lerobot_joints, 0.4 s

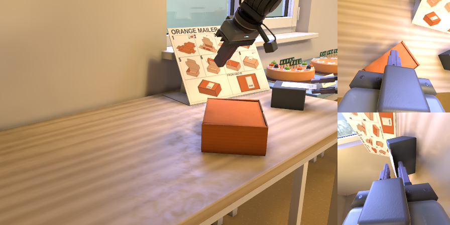R joints -31 2 13 70 -13 41 88, 292 -333 857, 98 -3 -18, -18 0 -98, 26. L joints 42 30 -77 89 -23 -39 73, 542 37 987, 52 -33 -78, -53 -85 0, 0. Torso joints 733. Base. Camera 323 939 1133, 36 -88 -30, -93 -38 0
{"right_j1.pos": -31.3, "right_j2.pos": 2.2, "right_j3.pos": 12.7, "right_j4.pos": 69.9, "right_j5.pos": -12.7, "right_j6.pos": 40.8, "right_j7.pos": 88.4, "right_grip.pos": 28, "left_j1.pos": 42.4, "left_j2.pos": 30.2, "left_j3.pos": -76.9, "left_j4.pos": 88.7, "left_j5.pos": -23.3, "left_j6.pos": -38.6, "left_j7.pos": 72.8, "left_grip.pos": 0, "t1.pos": 732.7, "forward.pos": 0.0, "left.pos": 0.0, "turn_left.pos": 0.0}

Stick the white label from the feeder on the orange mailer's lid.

{"right_j1.pos": -31.3, "right_j2.pos": 2.2, "right_j3.pos": 12.7, "right_j4.pos": 69.9, "right_j5.pos": -12.7, "right_j6.pos": 40.8, "right_j7.pos": 88.4, "right_grip.pos": 0, "left_j1.pos": 42.4, "left_j2.pos": 30.2, "left_j3.pos": -76.9, "left_j4.pos": 88.7, "left_j5.pos": -23.3, "left_j6.pos": -38.6, "left_j7.pos": 72.8, "left_grip.pos": 0, "t1.pos": 732.7, "forward.pos": 0.1, "left.pos": -0.1, "turn_left.pos": 0.0}
